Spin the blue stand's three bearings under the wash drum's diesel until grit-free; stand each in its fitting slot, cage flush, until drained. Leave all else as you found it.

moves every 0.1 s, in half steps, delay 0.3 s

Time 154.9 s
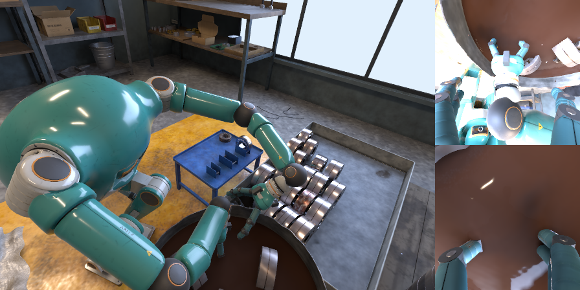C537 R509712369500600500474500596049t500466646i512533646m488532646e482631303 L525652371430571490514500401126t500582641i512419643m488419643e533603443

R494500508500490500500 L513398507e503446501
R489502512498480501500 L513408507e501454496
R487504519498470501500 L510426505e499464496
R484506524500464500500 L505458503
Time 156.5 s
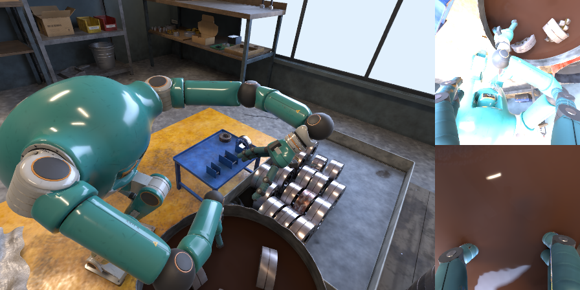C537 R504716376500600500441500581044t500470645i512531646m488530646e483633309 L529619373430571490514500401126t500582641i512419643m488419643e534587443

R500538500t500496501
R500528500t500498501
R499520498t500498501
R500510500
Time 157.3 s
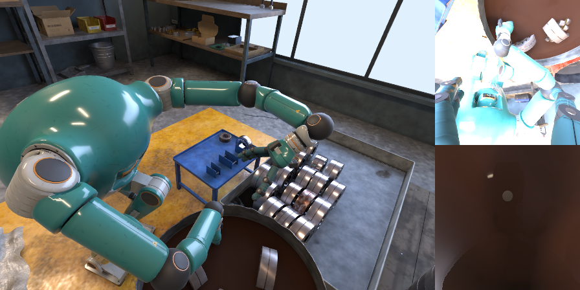C537 R504727376500600500441500581047t500467646i512531647m488531647e481638312 L529619373430571490513500401126t500582641i512419643m488419643e534587443

hold
Ri500495500m500495500
Rt500506500i500495500m500495500
Rt500501500i500495500m500495500
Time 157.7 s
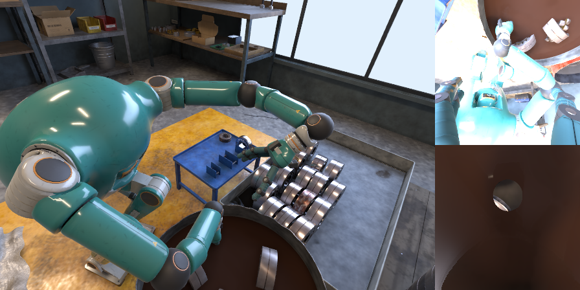C537 R504727376500600500441500581043t500469646i512529647m488529647e481638312 L529619373430571490514500401126t500582641i512419643m488419643e534587443

Ri500495500m500495500
Ri500499500m500495500
Rm500495500
Rm500498500
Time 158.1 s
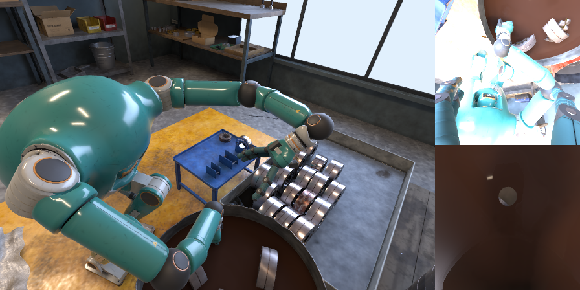C537 R504727376500600500441500581034t500473646i512524647m488523647e481638312 L529619373430571490514500401126t500582641i512419643m488419643e534587443

Rt500518494i500486496m500488496
Rt500534485i500474490m500476490
Rt500544475i500465484m500467483
hold
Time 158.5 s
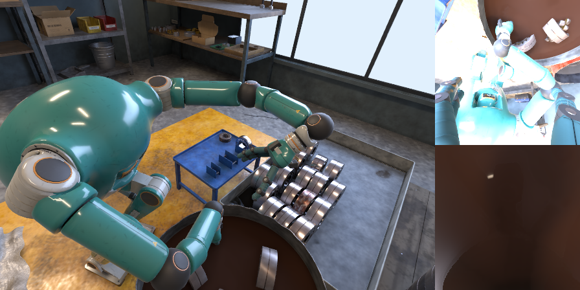C537 R504727376500600500441500581033t500472646i512524647m488521647e481638312 L529619373430571490514500401126t500582641i512419643m488419643e534587443

Ri500466484
Rt500541476
hold
hold
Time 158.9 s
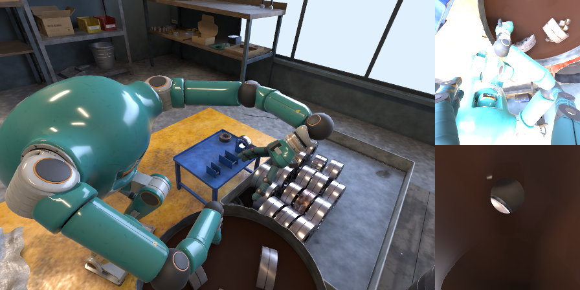C537 R504727376500600500441500581028t500476645i512522646m488520646e480638312 L529619373430570490514500401126t500582641i512419643m488419643e534587443

hold
R502494499508498504500
R503486497516498510500
R505478496522498516500
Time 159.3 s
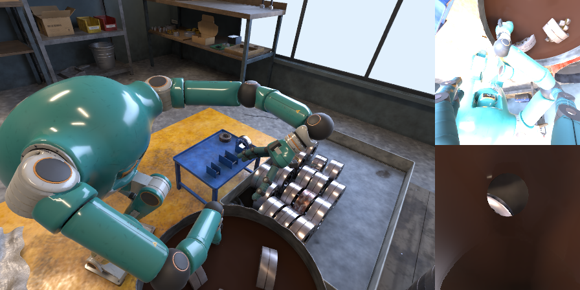C537 R504727376499600500441500581028t500476645i512522646m488520646e480638312 L529619373430570490514500401126t500582641i512419643m488419643e534587443

R507468496527498519500
R510464493531500519500
R513456489532500521500
R515456487532498521500
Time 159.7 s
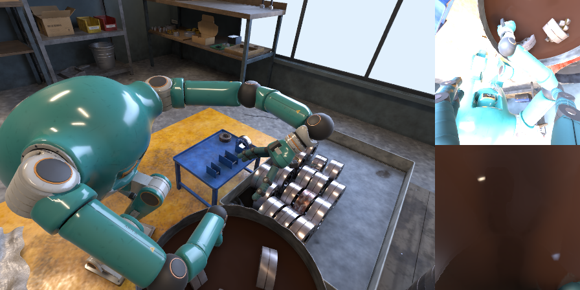C537 R504724375489598515442482579028t500477644i512523647m488521647e479638306 L530619373430570490514500401126t500582641i512419643m488419643e534587443

R516460484532498521500
R517464482530498522500
R519466481529500520500e496500495
R521468479531500519500e498502501
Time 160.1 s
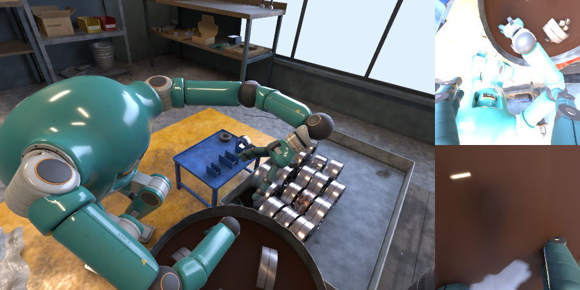C537 R506718374475591533447458574028t500478644i512523647m488522647e476638300 L530619373430570490514500401126t500582641i512419643m488419643e534587443

R522470476532498521500e501508510
R521474474530498522500e507510521
R523476472530500522500e512506532
R524474471529500520500e517502541
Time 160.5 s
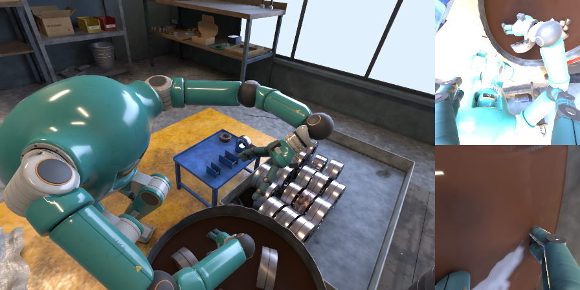C537 R509711370460574554456433560028t500478644i512523647m488522647e475639300 L529619373430571490514500401126t500582641i512419643m488419643e534587443

R521468474527500519500e523498545
R517450480526498517500e521490533
R511426488523498514500e517484507
R508400499521498512500e506480479
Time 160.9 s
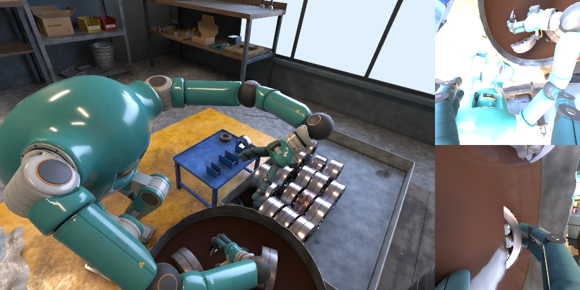C537 R513707364450554568469416544028t500477644i512522647m488521647e478640308 L530619373430570490513500401126t500582641i512419643m488419643e534587443

R509382501518500511500t500549474i500476488m500475488e501474458
R508376499515500508500e498472448
R505370496515498508500e498472453
R503370497515498508500e497474459
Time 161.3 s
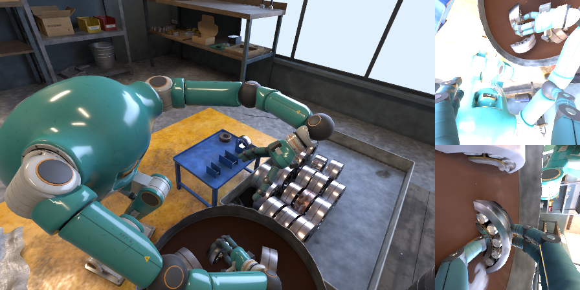C537 R514694363446540574477408532028t500466647i512511643m488511643e479637306 L530619373430570490513500401126t500582641i512419643m488419643e534587443

R502374499513500508500e499474465
R501380502514500510500e500474468
R501384502516500510500e502474474
R501402502513500507500e502478480
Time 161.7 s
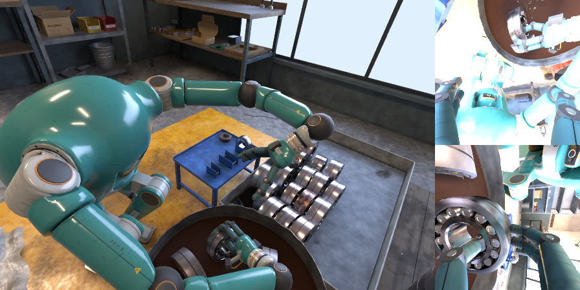C537 R514669362443528577483404523028t500465647i512510643m488510643e478633297 L530619373430570490514500401126t500582641i512419643m488419643e534587443

R501426502510500505500e503484489
R502456499e502490493
Re501494496
hold
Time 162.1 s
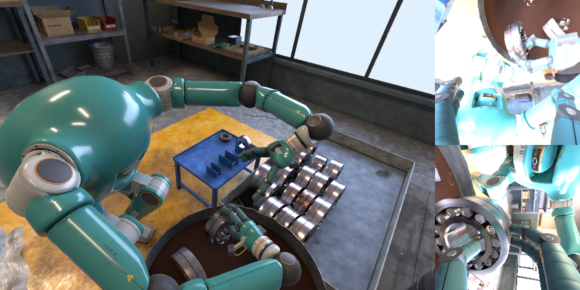C537 R514649363441518579490402515028t500465647i512510643m488510643e478629293 L530619373430570490514500401126t500582641i512419643m488419643e534587443

R501484502
hold
hold
hold
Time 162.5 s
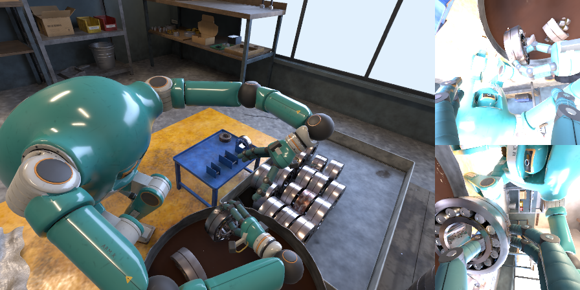C537 R514647362441516579491401514028t500465647i512509643m488509643e478629293 L530619373430570490513500401126t500582641i512419643m488419643e534587443

hold
hold
hold
hold
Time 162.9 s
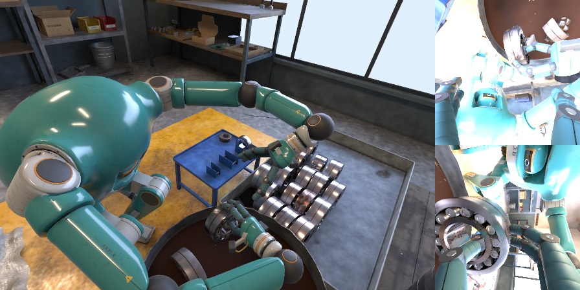C537 R514647363441516579491401513028t500465647i512509643m488509643e478629293 L530619373430570490514500401126t500582641i512419643m488419643e534587443

hold
hold
hold
hold
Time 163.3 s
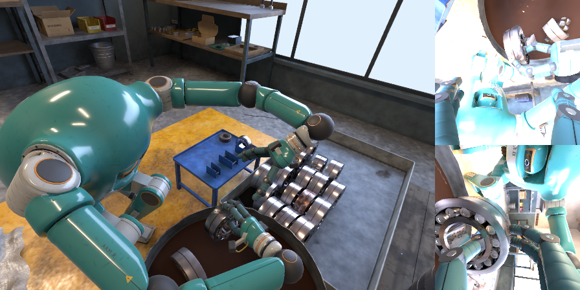C537 R514647363441516579491401513028t500465647i512509643m488509643e478629293 L530619373430570490514500401126t500582641i512419643m488419643e534587443

hold
hold
hold
hold
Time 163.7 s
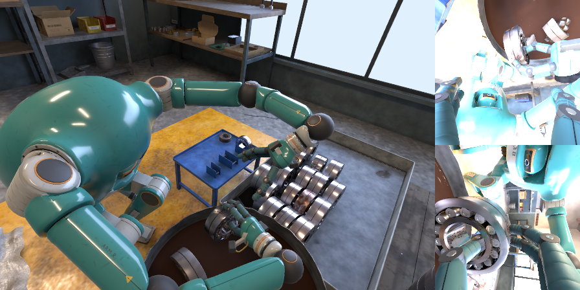C537 R514647363441516579491401513028t500465647i512509643m488509643e478629293 L530619373430570490514500401126t500582641i512419643m488419643e534587443

hold
hold
hold
hold
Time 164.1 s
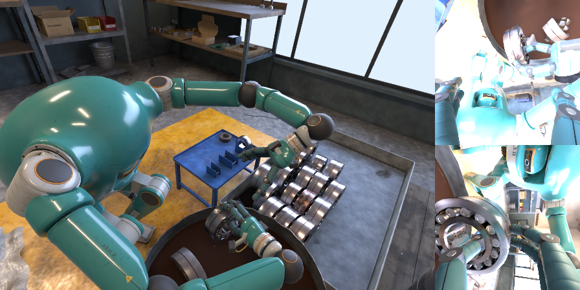C537 R514647363441516579491401513028t500465647i512509643m488509643e478629293 L530619373430570490514500401126t500582641i512419643m488419643e534587443

hold
hold
hold
hold
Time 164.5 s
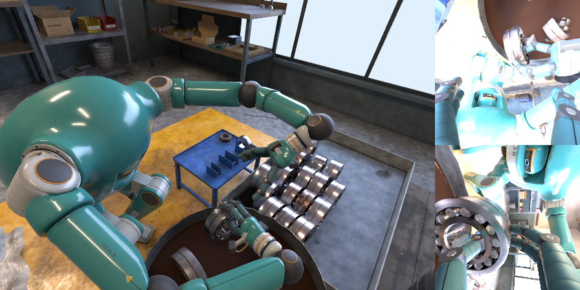C537 R514647363441516579491401513028t500465647i512509643m488509643e478629293 L530619373430570490514500401126t500582641i512419643m488419643e534587443

hold
hold
hold
hold
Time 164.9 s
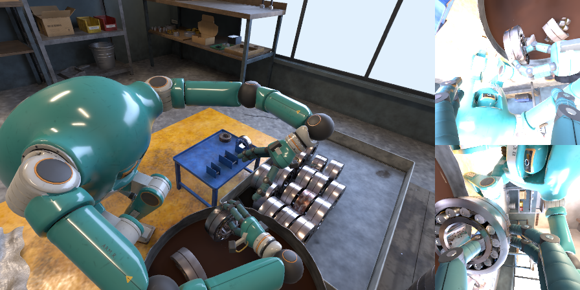C537 R514647363441516579491401513028t500465647i512509643m488509643e478629293 L530619373430570490514500401126t500582641i512419643m488419643e534587443

R507482523502510499500 L498498513
R518482549502520499500e496506499 L498498526
R526482574504528499500e495510504 L498498540
R530482587504534499500e494514506 L498498547
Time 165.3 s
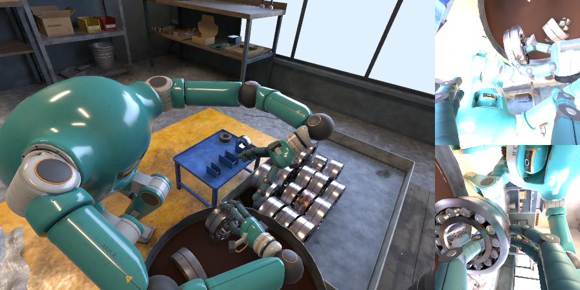C537 R515647364443516581491401514028t500464646i512509643m488509643e478629293 L530619374430570491513500401126t500582641i512419643m488419643e534587444

R531480591502536499500e494516506 L499498549
R531478591502536499500e495516510 L499498549
R531480591504536501500e498516513 L499500551
R531480591504536501500e502514518 L499498551
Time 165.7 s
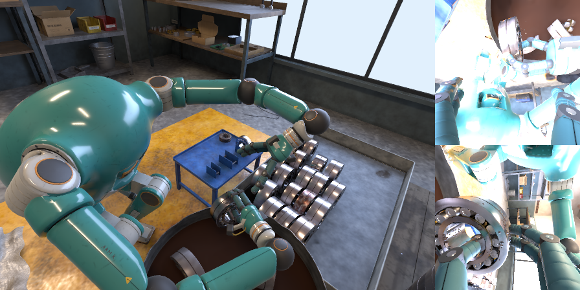C537 R521647382464517592494401515028t500464647i512509643m488509643e476633294 L530619383430571490514500401126t500582641i512419643m488419643e533587453

R532478593502538499500e505512522 L497498549
R530476593502538499500e508506527 L497498549
R530476593502536499500e517500532 L499498549
R530478595502536499500e524490536 L499496549
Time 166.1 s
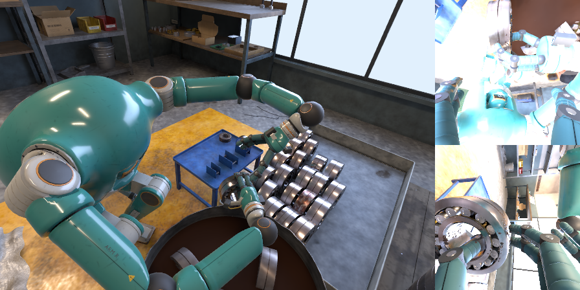C537 R528647400486516598498401516028t500464646i512509643m488509643e476637299 L530619393430571490514500401126t500582641i512419643m488419643e531586463

R532478595502538499500e534476542 L497498549
R530476593502536499500e546454544 L499498549
R526476582501532497500e556430543 L499498542500500500500
R523476572503528497500e567398546 L498498534
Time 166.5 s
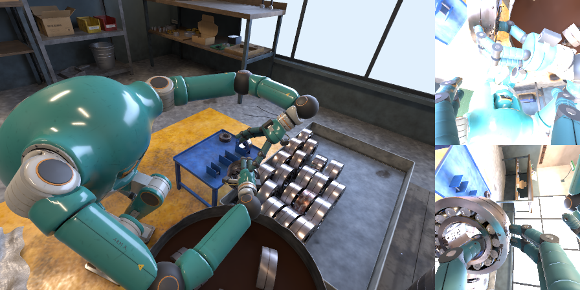C537 R535647420513516598503401516028t500464646i512509643m488509643e480636307 L530619404430571490514500401126t500582641i512419643m488419643e528586472

R523474566504526499500e568370562 L498498532
R531476572501532497500e561364598 L498498540500500500500
R536478579501534496500e539390622 L497498545
R533476569499530496500e516430610 L498498539
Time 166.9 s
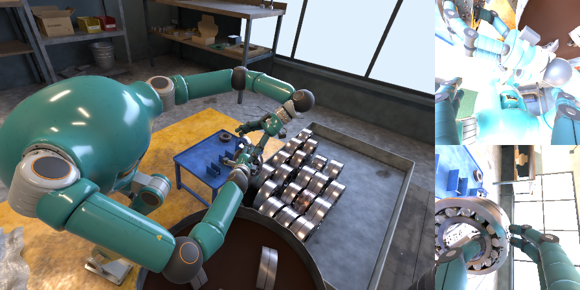C537 R541646440536515592507401513028t500464646i512509643m488509643e492619319 L530619414430570490514500401126t500582641i512419643m488419643e525585478

R526474548499522496500e505458580 L498498526
R517476522501514497500e501474544 L497498511
R509476503501506497500e503482516
R505476496e503486503
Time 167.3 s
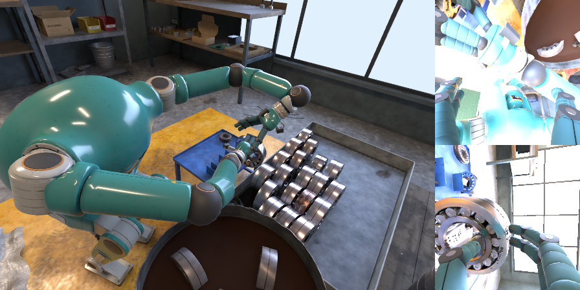C537 R547646455553516583509401513028t500464646i512509643m488509643e497605341 L530620422430570490514500401126t500582641i512419643m488419643e522584484

Re503488501 L497498499
hold
hold
hold
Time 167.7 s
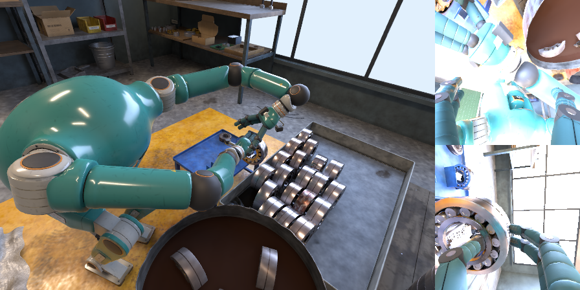C537 R548646456555515582509401512028t500464646i512509643m488509643e496604343 L530619422430570490514500401126t500582641i512419643m488419643e522584484

hold
L496496499
hold
hold
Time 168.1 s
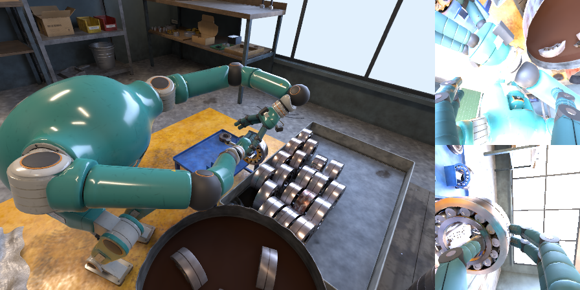C537 R548646456555515582509401512028t500464646i512509643m488509643e496604343 L530620422430570490514500401126t500582641i512419643m488419643e522584484

hold
hold
B498502499
B493507497
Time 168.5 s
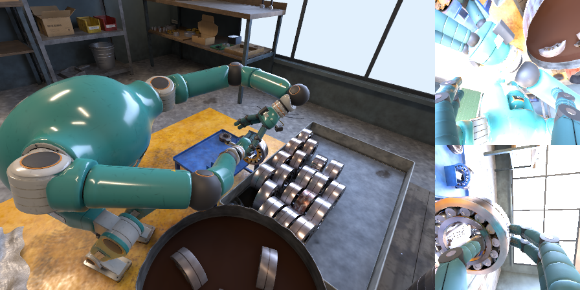C537 R548646456555515582509401512028t500464646i512509643m488509643e496604343 L530619422430570490514500401126t500582641i512419643m488419643e522584484

B487513495
B481519494
B477524492
R499478503 B473528490
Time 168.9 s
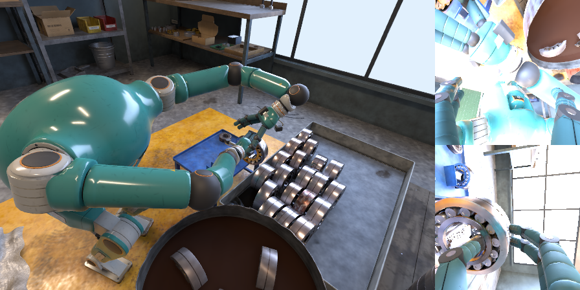C537 R547646457556515581509401512028t500464646i512509642m488509643e494604345 L529619424429570491513500401126t500582641i512419643m488419643e521584487

B470531489
B468533488
B466535488
B465536487
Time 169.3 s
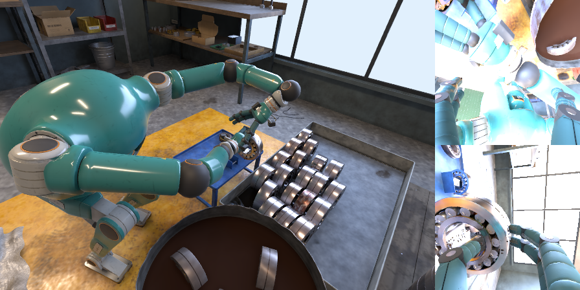C537 R541645468558515580510401512028t500464646i512509643m488509643e485604357 L521619436429570493510500400126t500582641i512419643m488419643e516584498

B465536487
B466535488
B468533489
B471530489
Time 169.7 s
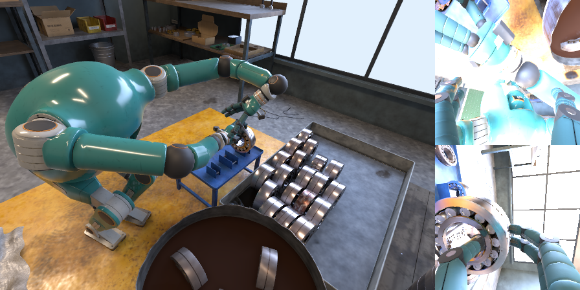C537 R534645482561515577510401512028t500464646i512509643m488509643e474604374 L513619451429570495506500400126t500582641i512419643m488419643e510584513

B474526490
B478522492
B483518494
B488513496
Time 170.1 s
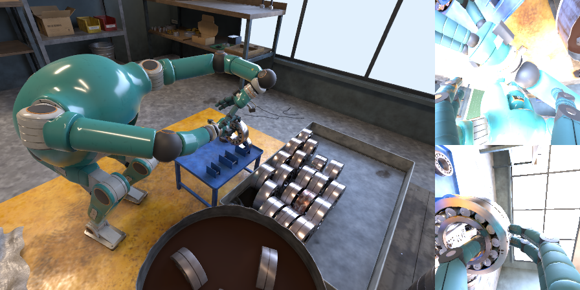C537 R528645495564515575510401511028t500464646i512509642m488509643e465604388 L506619464429570498503500400126t500582641i512419643m488419643e505584526

B494507497
hold
hold
hold
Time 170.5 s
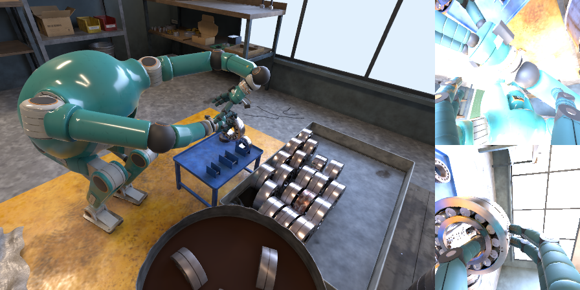C537 R526645500565515574511401511028t500464646i512509643m488509643e461604394 L504619470429570499501500400126t500582641i512419643m488419643e504584532

hold
hold
hold
hold
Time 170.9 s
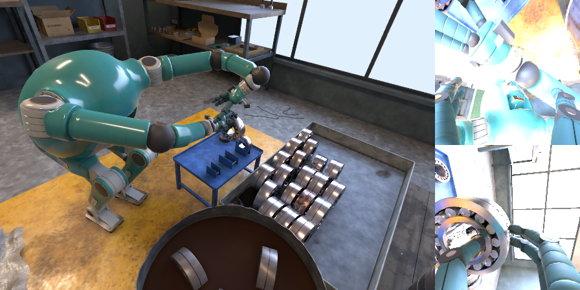C537 R526645500565515574511401511028t500464646i512509642m488509643e461604394 L504619469429570499501500400126t500582641i512419643m488419643e504584532

R498512501
R497536503501502497500
R498556505500504500500
R502552508501504497500
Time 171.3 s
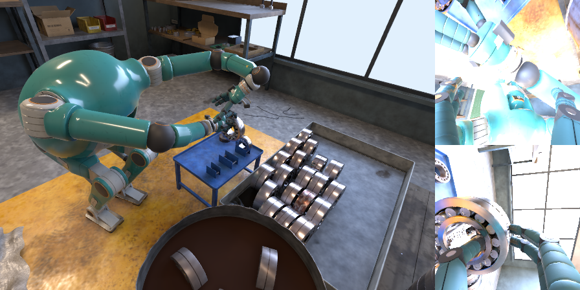C537 R526646500565515574510401511028t500464646i512509643m488509643e461606394 L504619469429570499501500400126t500582641i512419643m488419643e504584532

R503552505503504497500
R499548503
R497530503
R499512503
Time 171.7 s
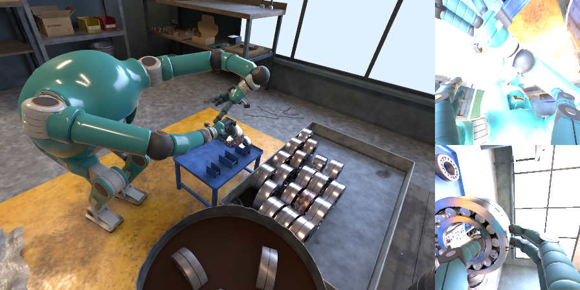C537 R526661501567515573510401511028t500464646i512509642m488508643e456620399 L504619469429570499501500400126t500582641i512419643m488419643e504584532

R501496502
R500488500
hold
hold
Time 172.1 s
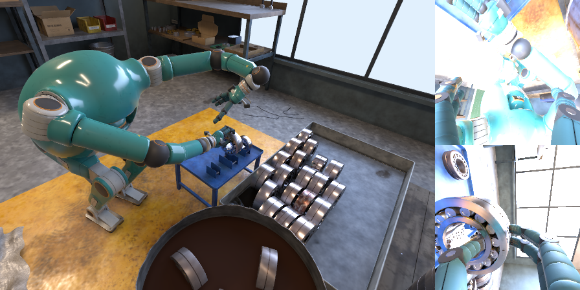C537 R526671501567514572510401511028t500464646i512509642m488508643e453627402 L504619469429570499501500400126t500582641i512419643m488419643e504584532

R500484496
R500486491
R499490489
R498494490
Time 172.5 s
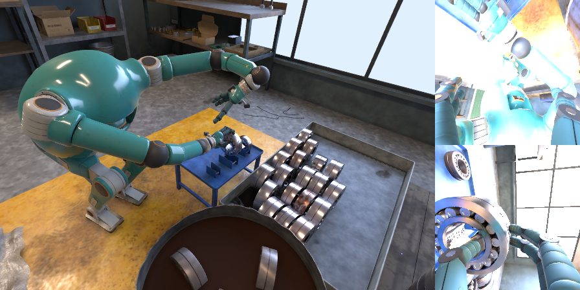C537 R526671501567514573510401511028t500464646i512509642m488508643e453627401 L504619469429570499501500400126t500582641i512419643m488419643e504584532

R498498492e498508501
R500504496e495512509
R502510499e494516516
R503518501e493518519
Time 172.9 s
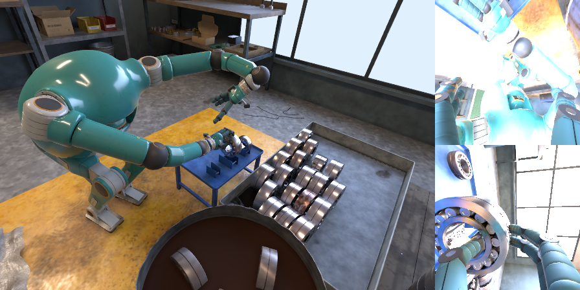C537 R525673499567515573510401511028t500464646i512509642m488508643e452629400 L504619469429570499501500400126t500582641i512419643m488419643e504584532

R502520499e494518520
R502516499501500497500e494514520
R502514499e494510520
R502510499e496508520
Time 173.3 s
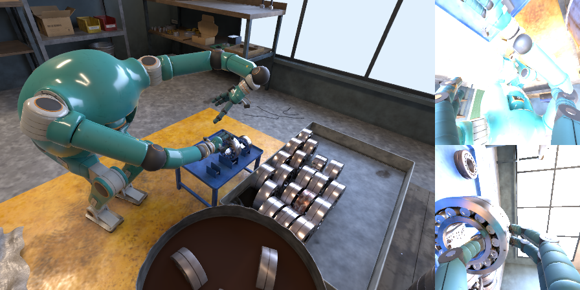C537 R525679499567514573510401510028t500464646i512509642m488508643e449633403 L504620469429570499501500400126t500582641i512419643m488419643e504584532

R501504497e498506514
R501500497e500504509
Re501504506
R501498497e504504500
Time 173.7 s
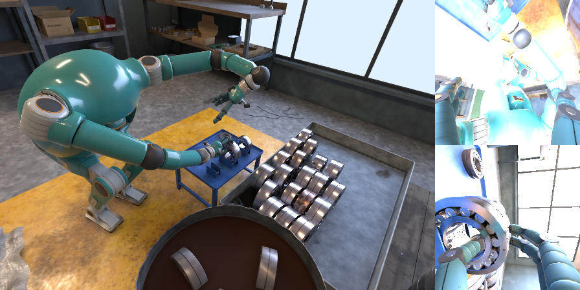C537 R525684499567513573509401510028t500464646i512509643m488509643e447635408 L504619469429570499501500400126t500582641i512419643m488419643e504583532

Re504502500
hold
R499490498
hold
